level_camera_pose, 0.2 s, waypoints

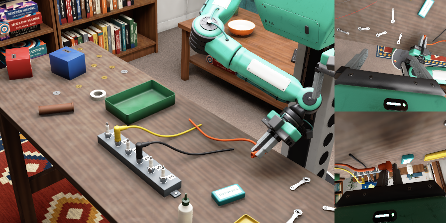R 264 858 1110, -70 63 -34, 44 0 -90, 12. L 406 604 969, 0 100 0, -64 0 77, 110. Camera 924, 0 54 84, 100 0 0
R566715528430563466544500410012 L602651492500600500436500577110

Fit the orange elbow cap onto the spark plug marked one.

R565711527430563466544500410000
